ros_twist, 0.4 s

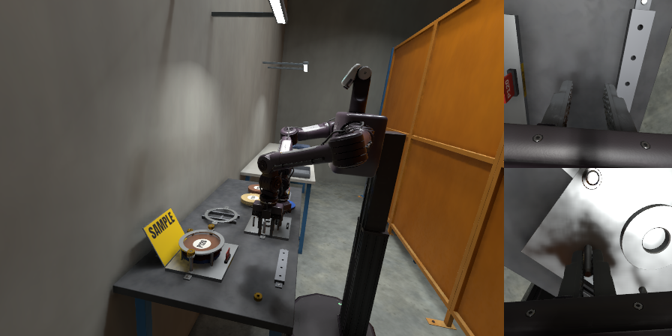R 349 114 53, 0 0 -100, 71 -70 0, 9. L 378 371 133, 0 0 -100, -100 0 0, 34. Base. Camera 276 1264 624, 19 -95 -25, -98 -21 7

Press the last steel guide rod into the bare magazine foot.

right_twist: {linear: {x: -0.001, y: -0.001, z: -0.007}, angular: {x: 0.00, y: 0.00, z: 0.00}}
right_gripper: {position: 0.000}
left_twist: {linear: {x: 0.000, y: 0.000, z: 0.000}, angular: {x: 0.00, y: 0.00, z: 0.00}}
left_gripper: {position: 0.034}
cmd_vel: {linear: {x: 0.000, y: 0.000}, angular: {z: 0.000}}
